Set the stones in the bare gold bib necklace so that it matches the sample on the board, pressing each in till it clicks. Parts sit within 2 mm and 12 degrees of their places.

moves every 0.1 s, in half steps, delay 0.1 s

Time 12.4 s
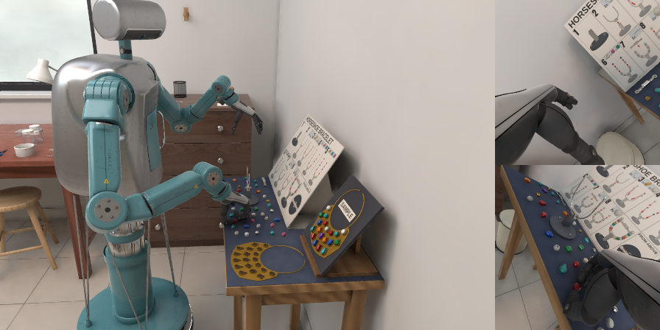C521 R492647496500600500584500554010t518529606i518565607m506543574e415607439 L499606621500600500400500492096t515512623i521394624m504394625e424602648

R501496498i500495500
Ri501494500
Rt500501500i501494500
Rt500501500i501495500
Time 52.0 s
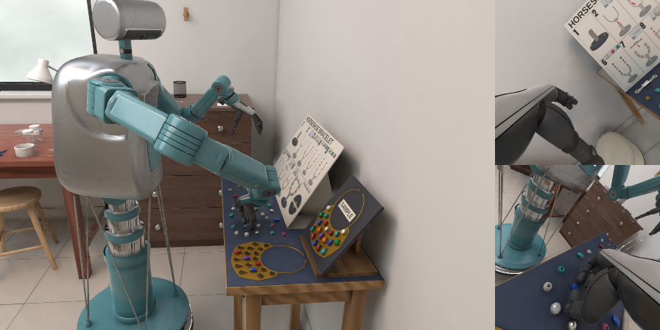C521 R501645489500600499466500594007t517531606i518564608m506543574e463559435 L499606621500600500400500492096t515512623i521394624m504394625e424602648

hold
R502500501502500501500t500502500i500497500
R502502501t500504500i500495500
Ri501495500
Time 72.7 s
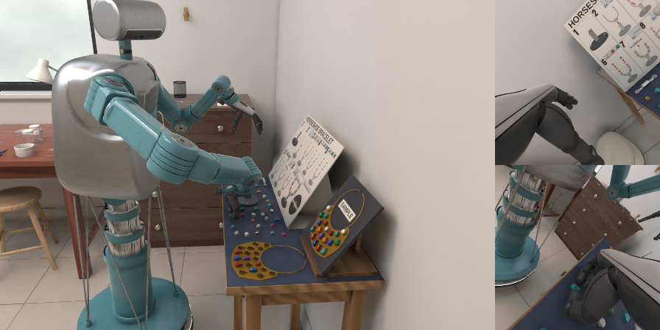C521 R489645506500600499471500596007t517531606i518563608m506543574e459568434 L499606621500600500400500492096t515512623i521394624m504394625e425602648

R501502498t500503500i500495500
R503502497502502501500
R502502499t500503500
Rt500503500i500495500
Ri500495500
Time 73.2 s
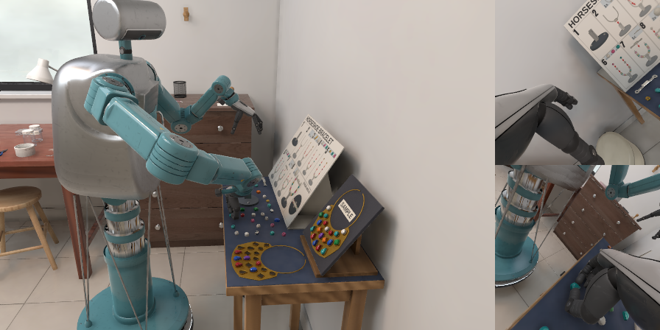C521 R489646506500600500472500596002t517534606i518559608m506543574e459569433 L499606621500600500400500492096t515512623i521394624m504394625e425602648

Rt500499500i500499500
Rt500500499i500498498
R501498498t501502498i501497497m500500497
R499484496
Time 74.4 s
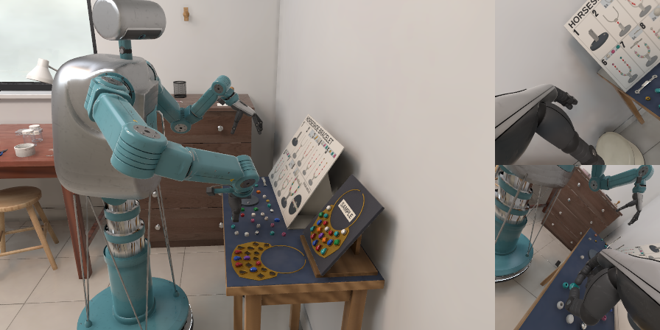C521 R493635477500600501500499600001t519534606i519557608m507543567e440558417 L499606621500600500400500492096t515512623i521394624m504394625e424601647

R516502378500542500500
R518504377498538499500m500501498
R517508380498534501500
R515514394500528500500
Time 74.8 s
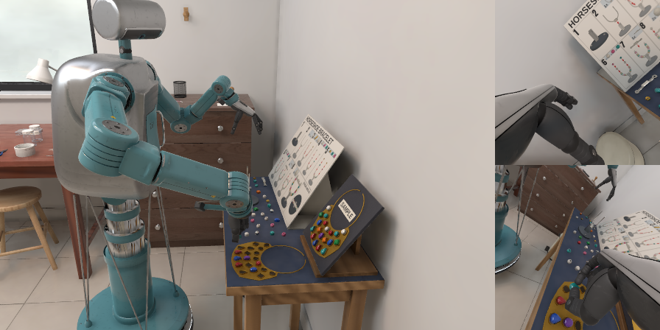C521 R496635454500600500526499597001t519534606i519557608m507544564e432556413 L499606621500600500400500492096t515512623i521394624m504394625e424601647

R513520412500520500500
R508526440498512499500
R504530468
R501520488
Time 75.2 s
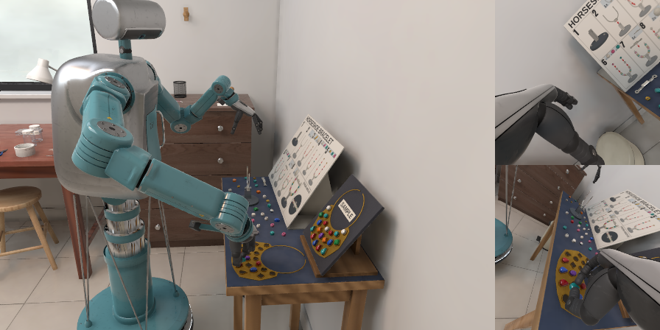C521 R498640434500600500541500591002t519534606i519557608m507544563e431557413 L499606621500600500400500492096t515512623i521394624m504394625e424601647

R501508496
hold
hold
R501506502500494500500
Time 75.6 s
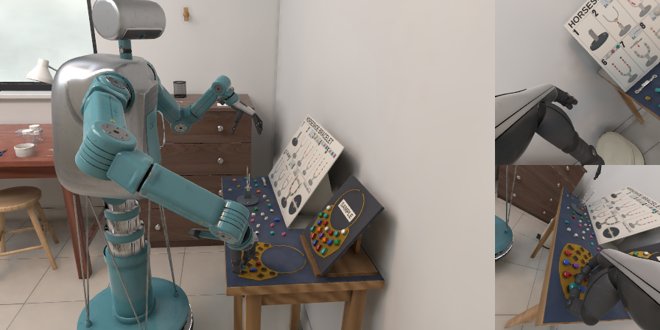C521 R499642433500600500541500591002t519534606i519557608m507544563e431558413 L499606621500600500400500492096t515512623i521394624m504394625e424601647

R503512503500490500500
R503514503
R502510501
R500508500
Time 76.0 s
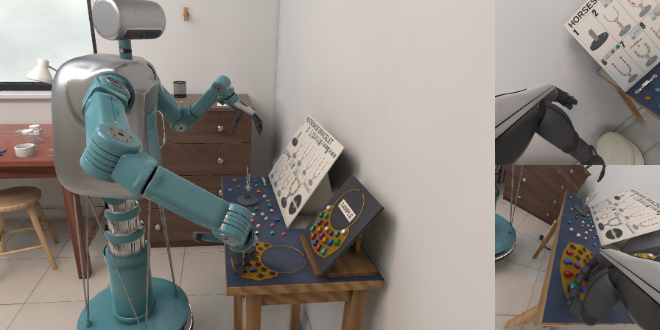C521 R499644434500600500537500593002t519534606i519557608m507544563e433559414 L499606621500600500400500492096t515512623i521394624m504394625e424601647

R500506500
R500504500
hold
hold
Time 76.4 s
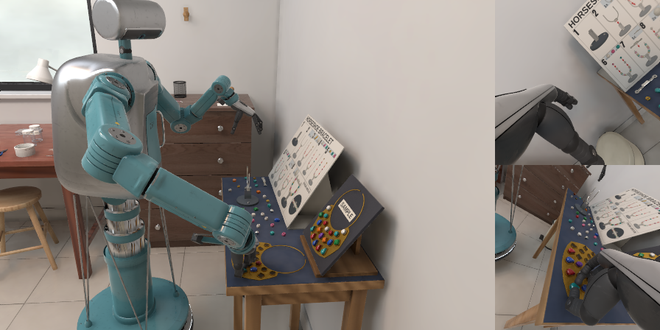C521 R499645434500600500537500593002t519534606i519557608m507544563e433560414 L499606621500600500400500492096t515512623i521394624m504394625e424601647

Rt499503499i500497498
R500498500t499500500i500499500
R500492500t500499500i500501500
R500486500t500498500i500502500
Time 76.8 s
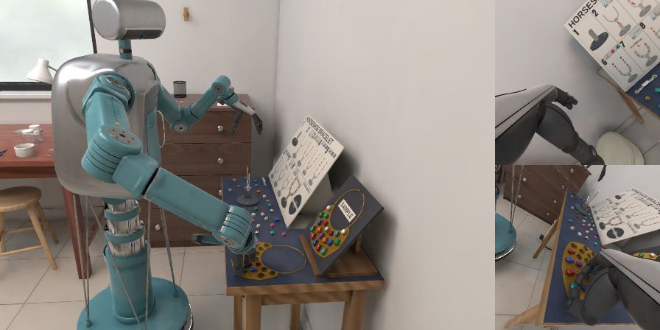C521 R499644434500600500537500593002t518534606i519557608m507544563e433560414 L499606621500600500400500492096t515512623i521394624m504394625e424601647

R500488500t501497500i500503500
Rt500499500i499504500m500499505
Rm500499507
R500500500t499501500m500499508
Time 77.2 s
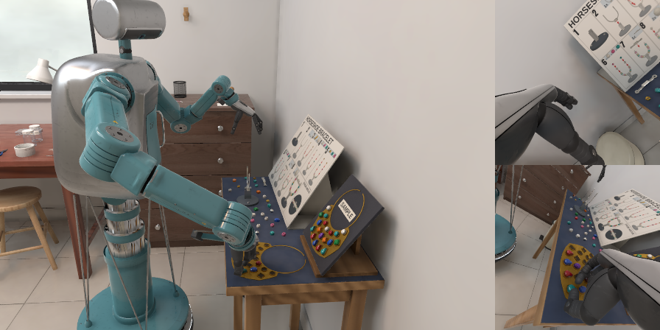C521 R499642434500600500537500593006t518531606i519559608m507544564e432559414 L499606621500600500400500492096t515512623i521394624m504394625e424601647

Rt499503500i500496500m500500507
Rt499505500i500494500
R498502499t500505500i501494500
Ri501494499
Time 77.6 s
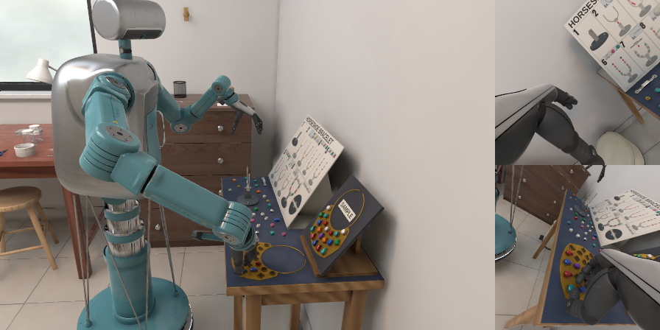C521 R499642434500600500537500593002t517534606i518558608m507543573e432559414 L499606621500600500400500492096t515512623i521394624m504394625e424601647

R500504500i501495499
R500508500t500501500
R498512499t500502500e508500502
R498514499t500503500i500499500
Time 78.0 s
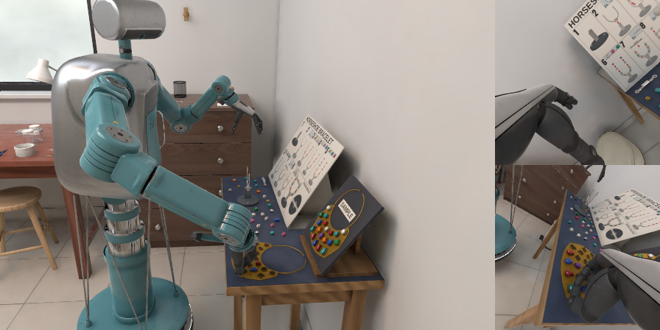C521 R499643434500600500537500593000t518538606i519552608m507543574e433559414 L499606621500600500400500492096t515512623i521394624m504394625e424601647

R497518497t500503501
R495524497t500503501
R495526497t500503501
R495528497
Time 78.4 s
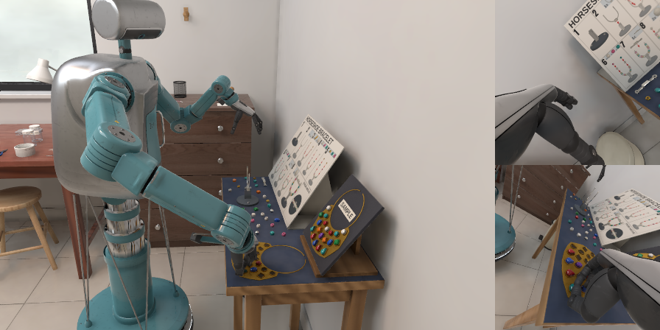C521 R499644434501600500538499593000t517539605i519552607m507543574e433559414 L499606622500600500400500492096t515512623i521394624m504394625e424601647

hold
hold
R498510499t500492502i498510502
R500496500t500485502i497517502
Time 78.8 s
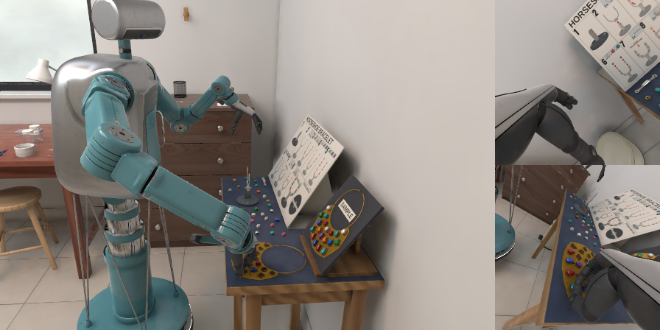C521 R499644433501600500538499593000t517540605i519552606m507543574e433559414 L499606622500600500400500492096t515512623i521394624m504394625e424601647

R502490501t500482502i497519501
R499484502i499510500
R501474511t500498500i500500499
R506468522t500503499i500496500
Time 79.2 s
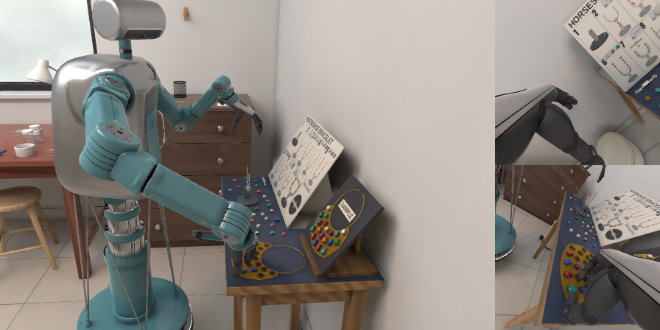C521 R499641434500600500537500593018t517524607i517569607m507543574e432557413 L499606621500600500400500492096t515512623i521394624m504394625e424601647

R513468551502496501500t500505499
R518474579500494500500t500503500
R524484606499490502500i500499500
R528490621500488500500e550506522
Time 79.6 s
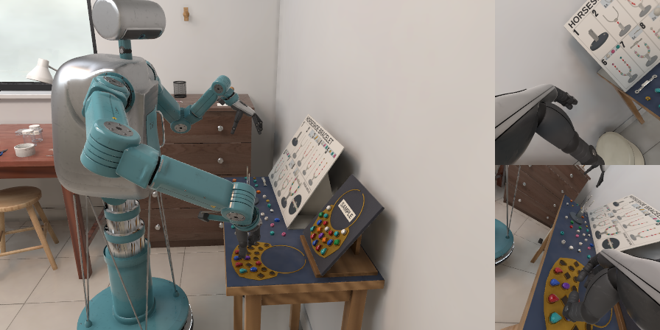C521 R502636447500600500534500594012t517528606i517566608m507543574e433556414 L499606621500600500400500492096t515512623i521394624m504394625e424601647

R531496626500484500500
R531498626500484500500
R528500627502482501500
R528500627502482499500
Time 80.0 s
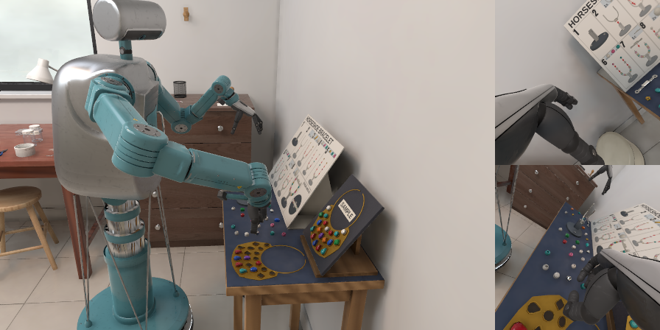C521 R509635473500600500523500597011t517529607i517566607m507543574e445559420 L499606621500600500400500492096t515512623i521394624m504394625e425602648

R528500627500482500500e574514565
R530500628500484500500e573510575
R531504626501484498500e571516585
R527514623501486498500e561520589
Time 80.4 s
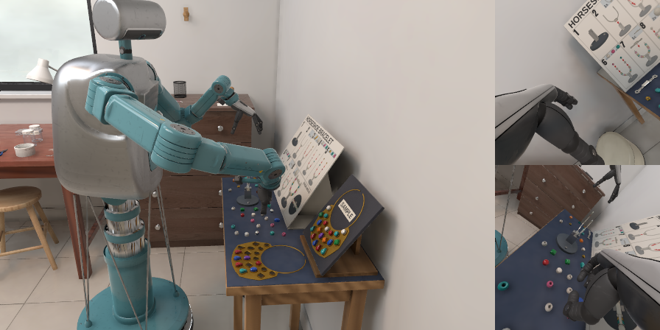C521 R515635501499600500511500599011t517528607i517566607m507543574e461562434 L499606621500600500400500492096t515512623i521394624m504394625e424601647

R525524608500490500500e551524588
R522534589500492500500e536528582
R512542555e518528558
R504542526
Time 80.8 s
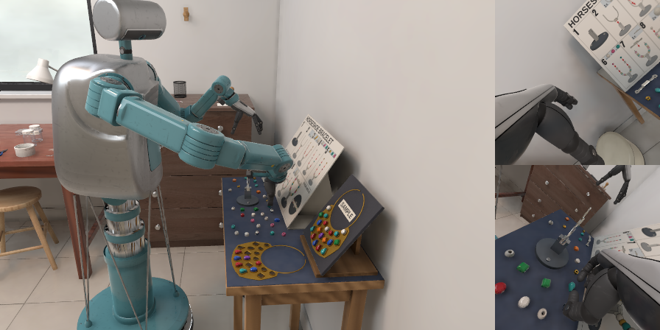C521 R520642523499600500503501600011t517528607i517566607m507543574e473569455 L499606622500600500400500492096t515512623i521394624m504394625e424601647

R500526506
hold
hold
R502504499502504499500t500502499i500498500
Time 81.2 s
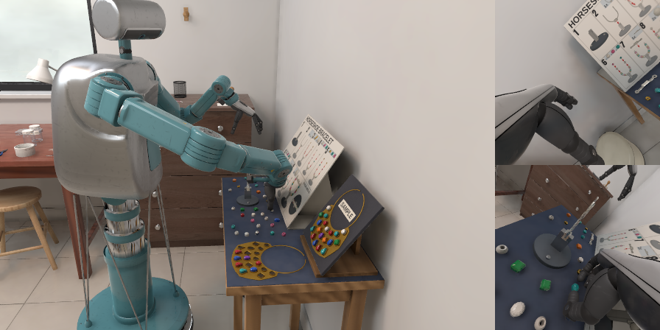C521 R520645524500600500503500600012t517528607i517566607m507543574e473571457 L499606621500600500400500492096t515512623i521394624m504394625e424601647

R502506499502506499500t500504500i500495501
hold
R499506498500502500500t500504500i501495500
Rt500504499i501494499
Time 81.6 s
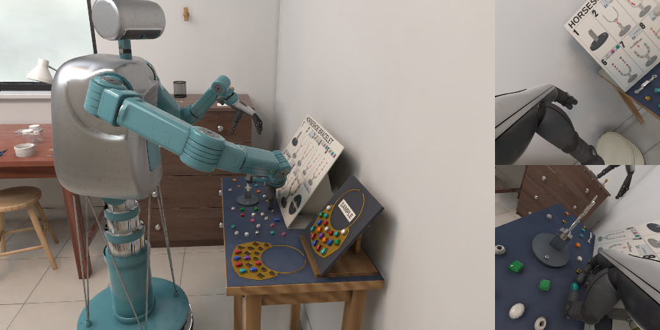C521 R521645524500600500506500600007t518530607i518561608m507543574e473571456 L499606621500600500400500492096t515512623i521394624m504394625e424601647

Rt500504499i501494499
R501506498t500500499i500499499
R501504498t500502498i500498498m500500499
R498488493t500505498i500496498m500500497
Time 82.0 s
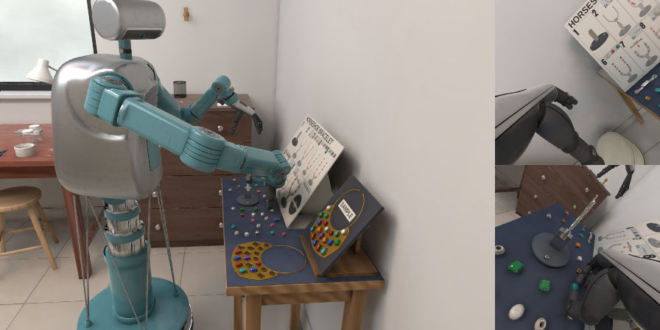C521 R521645524500600500506500600006t518530607i518559608m507543574e473571456 L499606621500600500400500492096t515512623i521394624m504394625e424601647

R495470486500496500500t500506497i501495497
R487458462502478501500i501494497m500500497
R475458438502458501500t500503498i501495498m500500497
R470470420500442500500m500500497e490484468
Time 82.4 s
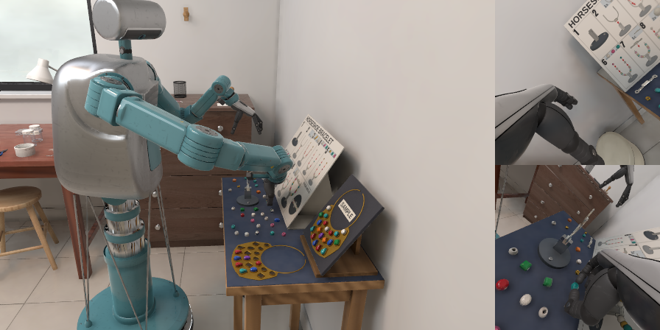C521 R519639518500600501496500600005t518532607i518560608m507544571e472568452 L499606621500600500400500492096t515512623i521394624m504394625e424601647

R469482415500432500500m500500497e494486482
R470490418500430500500t500504498i501494497m500500497
R471494422499428502500i501493497m500500497
R471498422498428501500t500505497m500500497
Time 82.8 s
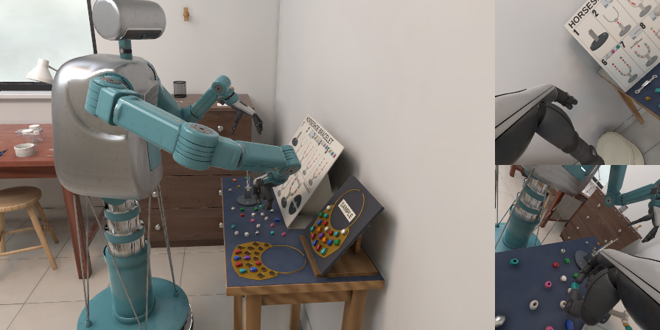C521 R511635499501600501444499583005t518532607i518560608m507544566e470566447 L499606621500600500400500492096t515512623i521394624m504394625e424601647

R472500424498428501500m500500497
R471502422498428501500t501505497m500501498e504488501
R471502422499428502500m500501498e503486497
R470502418499428502500
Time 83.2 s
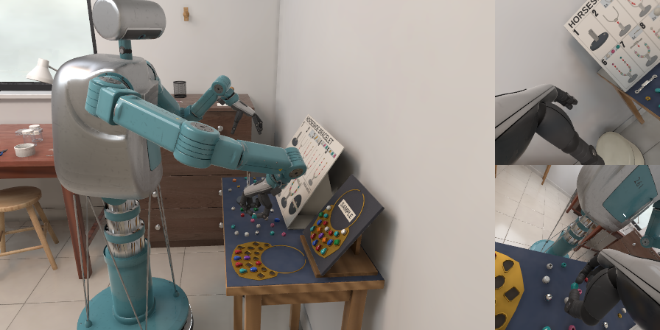C521 R506635485500600501413500550006t518532607i518560609m507544564e470565447 L499606621500600500400500492096t515512623i521394624m504394625e424601647

R467508413498430499500
R467512413498436499500
R468518417498446501500
R478526441498468501500
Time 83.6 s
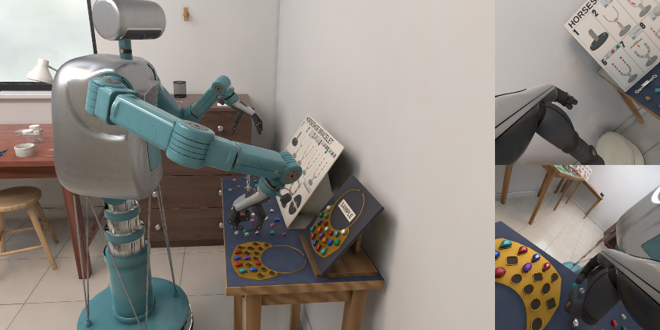C521 R499637467500600501400500504006t518531607i518560609m507545563e468563442 L499606621500600500400500492096t515512623i521394624m504394625e424601647

R488530466t500504498
R495522486500498500500t500502498i501495497
Ri501496498m500500502
Rm500500503
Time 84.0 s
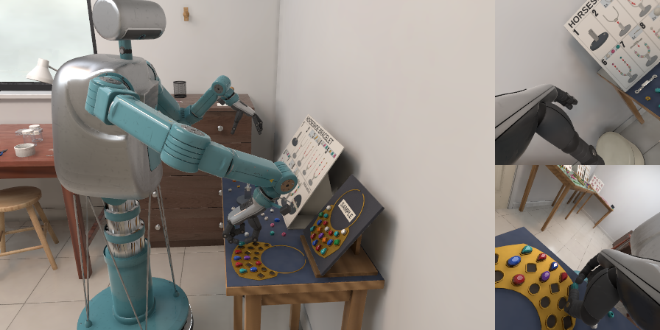C521 R497642461499600501400499494006t518531607i518560608m507545563e465564439 L499606621500600500400500492096t515512623i521394624m504394625e424601647

hold
R500500500500502500500t500501498m500500502
R499506502500512500500
R499512504500520500500
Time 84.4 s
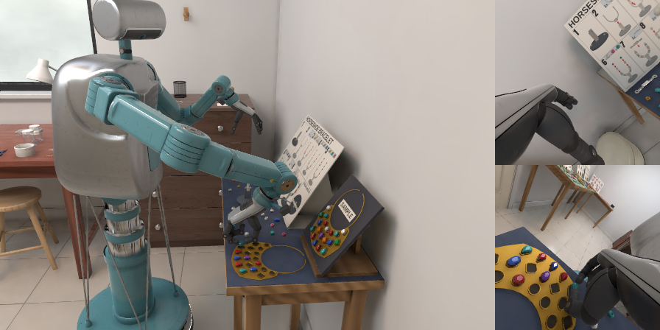C521 R497642461499600501400499495006t518531607i518560609m507545566e465564439 L499606621500600500400500492096t515512623i521394624m504394625e424601647

R499512504500514500500
R500508500
R500506500
R500506500
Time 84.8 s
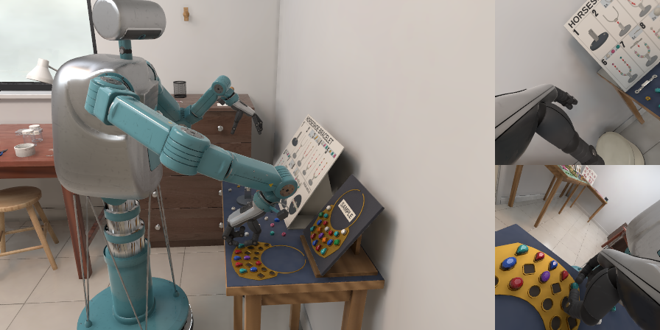C521 R497644461499600501400499503006t518531606i518560608m507545566e465566439 L499606621500600500400500492096t515512623i521394624m504394625e424601647

hold
R500504500t500502499
Rt500503499i501495498e504494501
Rm500500499
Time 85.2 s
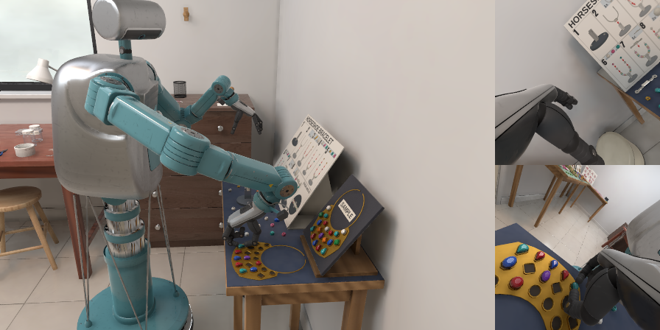C521 R497644461499600501400499503006t518531607i518560608m507545566e465566440 L499606621500600500400500492096t515512623i521394624m504394625e424601647

Rt500504498i501494497m500500498
Rt500503499i501495498
R500502500t500501499i500498499m500500501
R500500500t500499500i500501500
R500494500t500498500
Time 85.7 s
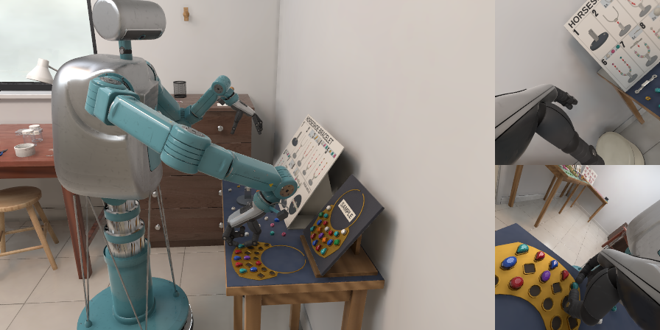C521 R497644461499600501400499503006t518531607i518560608m507544566e465565440 L499606621500600500400500492096t515512623i521394624m504394625e425602648

R500486500t500497500i500502500
R500488500t500499500i500504500m500499502
Ri499503500m500499505
Rm500500506
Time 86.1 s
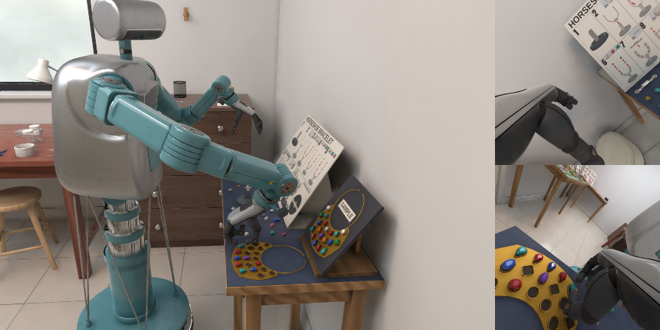C521 R497642461499600501400499503009t518529607i518563608m507544567e465564439 L499606621500600500400500492096t515512623i521394624m504394625e425602648

Rm500500505
Rt499503500i500497500m499500504
R500500500498502499500t500505500i501495500
R502502501i501495500
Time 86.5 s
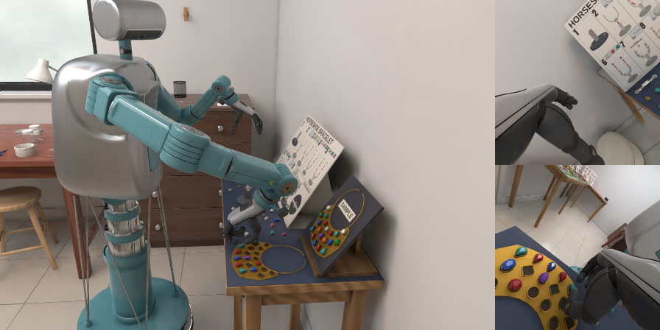C521 R497642461499600501400499503008t518531607i518563608m506543573e465564439 L499606621500600500400500492096t515512623i521394624m504394625e425602648

Ri501494500
Rt500502500i501494500
Ri501494500
R500502500t499502499i500494499
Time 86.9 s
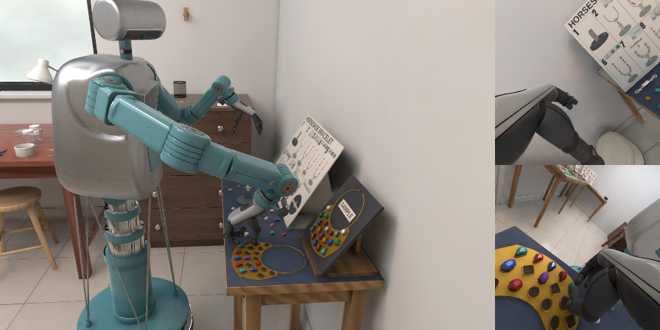C521 R497643461500600500400500504000t518535607i519556608m506543574e465564439 L499606621500600500400500492096t515512623i521394624m504394625e425602648

R500508500t500503499
R498512499t500503500
R498514499t500503500i500499500
R498520499t500504500
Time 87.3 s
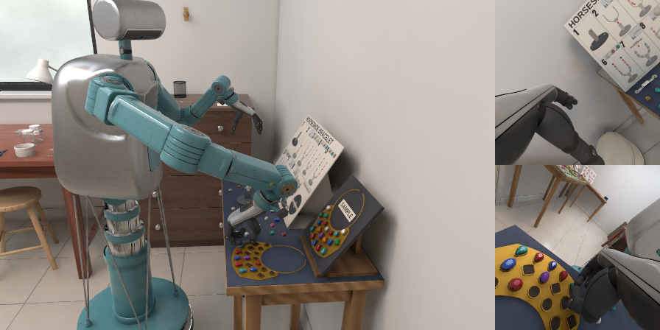C521 R497644461500600500400500504000t518537606i519552607m506543574e465565439 L499606622500600500400500492096t515512623i521394624m504394625e425602648

R499524498
R501526498t500503501
R499526498500498500500
R499526498
